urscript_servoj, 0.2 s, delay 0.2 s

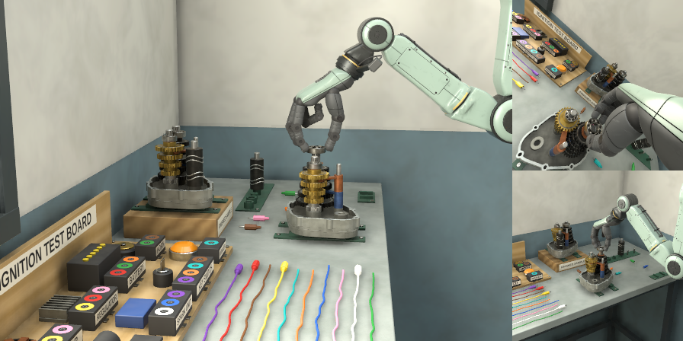R joints -6 -4 132 0 -91 0, 498 60 192, -1 0 -100, 99 10 -1, 33, tips 19 30 149, 31 82 150, 8 82 150, -13 52 68. Torso joints 788. Base. Camera 430 1606 457, 12 -97 -21, -99 -13 0
servoj([-0.0970, -0.0750, 2.3030, 0.0000, -1.5906, -0.0068])
rq_move(182)
set_thumb([0.019, 0.030, 0.149])
set_index([0.031, 0.082, 0.150])
set_middle([0.008, 0.082, 0.150])
set_ring([-0.013, 0.052, 0.068])
set_torso([0.788])
set_base([0.000, 0.000, 0.0000])

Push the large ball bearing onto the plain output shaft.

servoj([-0.0974, -0.0764, 2.3010, -0.0003, -1.5877, -0.0065])
rq_move(195)
set_index([0.030, 0.082, 0.150])
set_middle([0.008, 0.082, 0.151])
set_base([0.000, 0.000, -0.0002])
